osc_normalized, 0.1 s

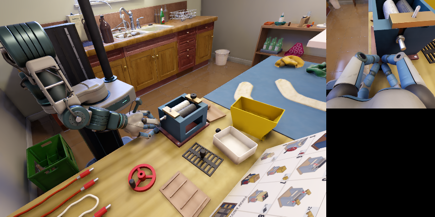R 407 89 47, 20 77 -61, 58 -59 -56, 15, tips 0 -17 158, 17 0 158, 0 17 158, -17 0 157. Base. Camera 816 -230 524, -59 55 -60, 73 68 -10

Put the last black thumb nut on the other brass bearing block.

[0.006, 0.013, -0.024, 0.000, 0.000, 0.000, 0.82, 0.000, 0.000, 0.000, 0.000, 0.000, 0.000, 0.000, 0.000, 0.000, 0.000, 0.000, 0.000, 0.000, 0.000, 0.000]
